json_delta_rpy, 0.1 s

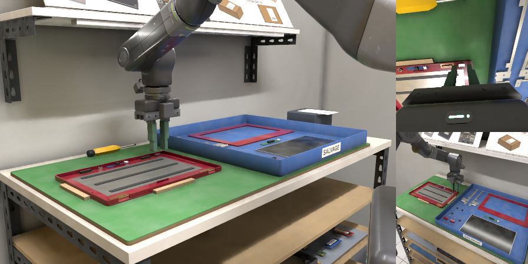R 673 -285 839, 0 0 -100, -35 -94 0, 24. Base. Camera 179 532 1064, 42 -89 -20, -91 -42 0

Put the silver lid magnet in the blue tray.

{"arm": {"position": {"x": 0.3, "y": 0.3, "z": -4.7}}}
